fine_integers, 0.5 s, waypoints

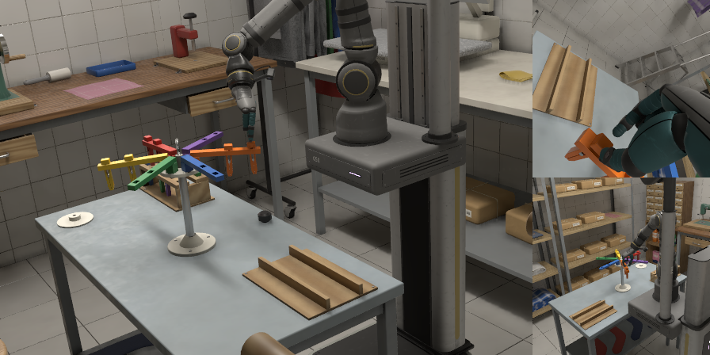R 383 -12 266, 6 0 -100, 47 88 3, 7, tips 13 26 104, 13 55 105, 5 37 53. Base. Camera 1199 1418 775, -48 -81 -35, -84 54 -9
38275,-1246,26592,7521,29946,268,748,1251,2627,10414,1273,5531,10487,546,3739,5280,0,0,0

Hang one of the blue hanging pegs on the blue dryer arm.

39547,-12642,30024,10365,28120,-434,1431,1247,2037,10416,1272,5869,10494,546,3666,6027,18,-23,3
